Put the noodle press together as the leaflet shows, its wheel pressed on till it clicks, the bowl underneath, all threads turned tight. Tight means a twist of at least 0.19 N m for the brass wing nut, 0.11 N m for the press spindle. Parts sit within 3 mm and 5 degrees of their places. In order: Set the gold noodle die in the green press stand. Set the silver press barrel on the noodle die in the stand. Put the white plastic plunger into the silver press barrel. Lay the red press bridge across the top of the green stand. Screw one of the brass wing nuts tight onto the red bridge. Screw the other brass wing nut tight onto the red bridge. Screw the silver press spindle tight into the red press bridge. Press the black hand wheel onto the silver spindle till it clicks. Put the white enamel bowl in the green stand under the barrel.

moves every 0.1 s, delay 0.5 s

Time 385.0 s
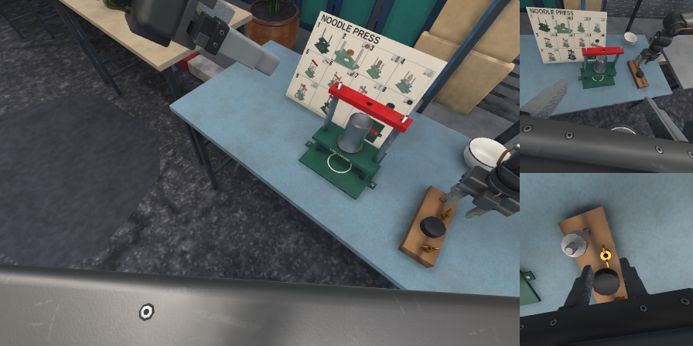C559 R630645315500600500575500433040e657547269 L498540324568564535547499411110e391503312

R500519500
R500512500
hold
hold
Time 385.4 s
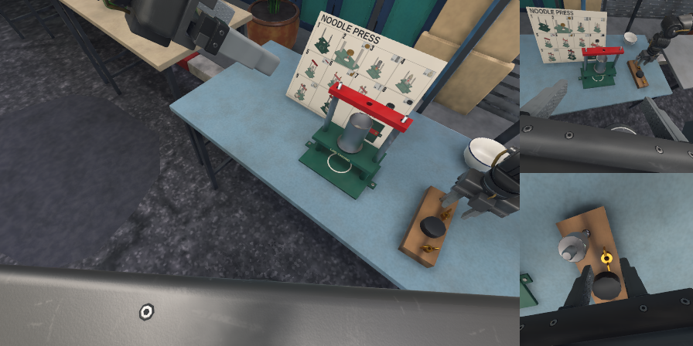C559 R630650315500600500575500434040e656548271 L498540324568564535547499411110e391503312

hold
R499500500500500500460
hold
hold
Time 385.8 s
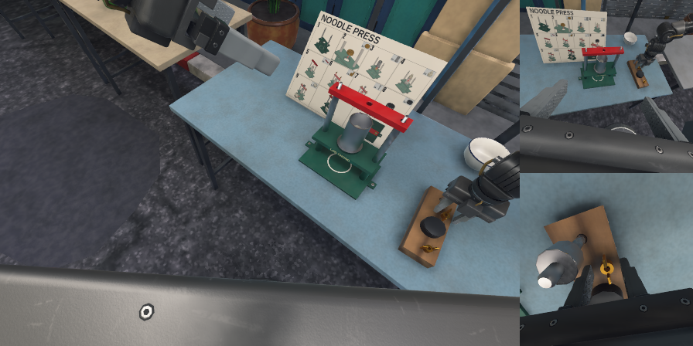C559 R630658315500600500575500434040e655552273 L498540324568564535547499411110e391503312

hold
hold
hold
hold
hold
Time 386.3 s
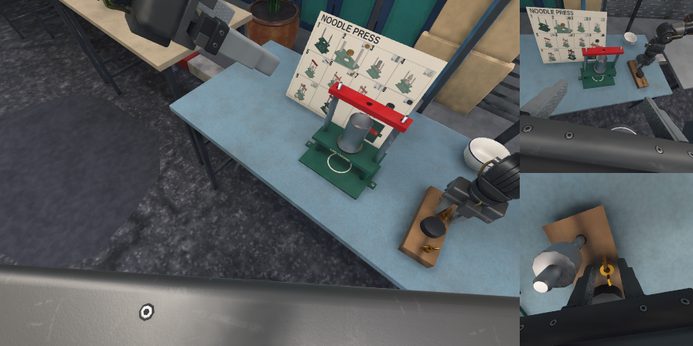C559 R630658315500600500575500434027e655552273 L498540324568564535546499411110e391503312

R498489500500499500500
R494477500500498500500
R483466500500496500500
R472461499500494500500
R462458501500493500500e495480512
R458458503500492500500e491477520
R455458505499492500500
